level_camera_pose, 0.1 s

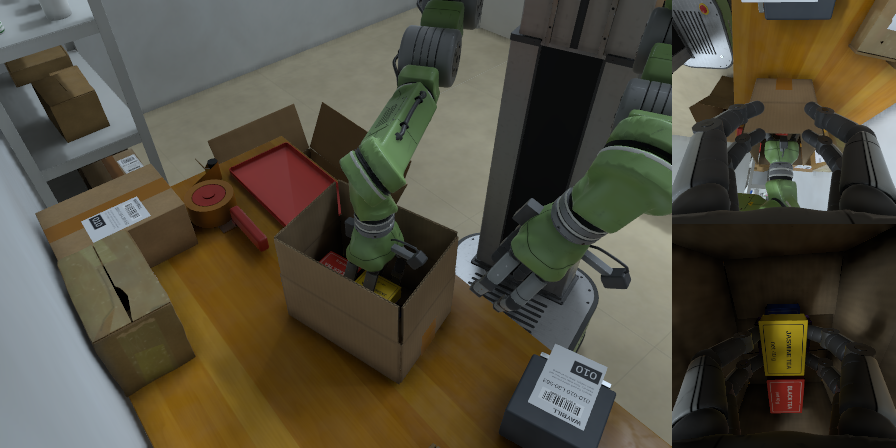R 18 703 580, 0 100 1, -62 0 -79, 44, tips 19 -30 146, 18 30 146, -18 30 146, -18 -30 146. L 177 547 457, -34 91 26, -60 0 -80, 44, tips 19 30 147, 18 -30 146, -18 -30 147, -18 31 146. Base. Camera 1536, -5 69 73, 100 7 0
R504676395500600501438500421044t500500500i500500500m500500500r500500500 L544637364466591526440500420044t500500500i500500500m500500500r500500500 B500500500

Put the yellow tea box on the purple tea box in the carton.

R504676395500600501438500421030t500501500i500498500m500498500r500501499
